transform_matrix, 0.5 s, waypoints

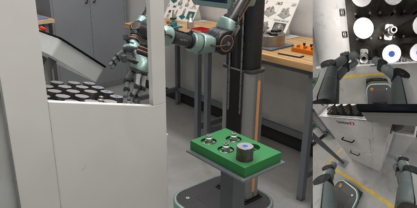R 372 -327 92, 65 50 -57, 53 -84 -12, 126, tips 0 -75 146, 12 74 147, -12 74 147. L 663 208 138, 43 -1 -90, -8 -100 -3, 33, tips 0 25 145, 12 -24 147, -12 -25 147. Base. Camera 1365 1428 620, -52 -78 -35, -83 56 -3
right matrix: 0.538 0.532 0.654 0.372 0.226 -0.838 0.496 -0.327 0.812 -0.119 -0.572 0.092; gripper: 0.126; thumb: 0.000 -0.075 0.146; index: 0.012 0.074 0.147; middle: -0.012 0.074 0.147
left matrix: 0.897 -0.079 0.434 0.663 -0.083 -0.996 -0.009 0.208 0.434 -0.028 -0.901 0.138; gripper: 0.033; thumb: 0.000 0.025 0.145; index: 0.012 -0.024 0.147; middle: -0.012 -0.025 0.147
base: 0.000 0.000 0.000

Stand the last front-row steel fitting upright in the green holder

right matrix: 0.538 0.532 0.654 0.372 0.227 -0.838 0.496 -0.327 0.812 -0.119 -0.572 0.092
left matrix: 0.897 -0.079 0.435 0.670 -0.083 -0.997 -0.010 0.208 0.435 -0.027 -0.900 0.107; gripper: 0.008; thumb: 0.000 0.008 0.142; index: 0.012 -0.011 0.144; middle: -0.012 -0.010 0.144
